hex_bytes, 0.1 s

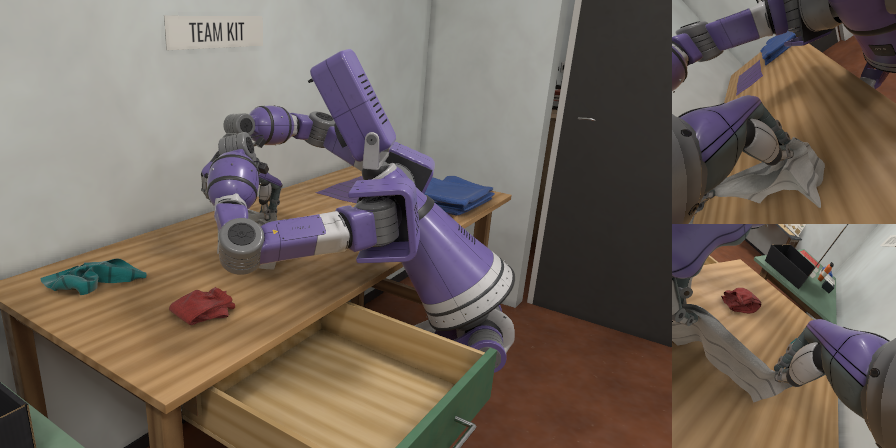R -310 520 1561, 0 100 0, -54 0 -84, 0, tips 15 39 125, 22 50 125, 5 50 126, -13 47 122. L -161 524 1468, 0 100 -1, -54 0 -84, 0, tips 15 -38 125, 21 -49 125, 4 -49 126, -13 -47 121. Base. Camera 1491, 1 35 94, 100 -3 0

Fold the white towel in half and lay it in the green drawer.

7D07A57D88007FF799FE68008008008008008008008008008008008007CC76D7CA8008017ABFFF800800800800800800800800800800800800800800800
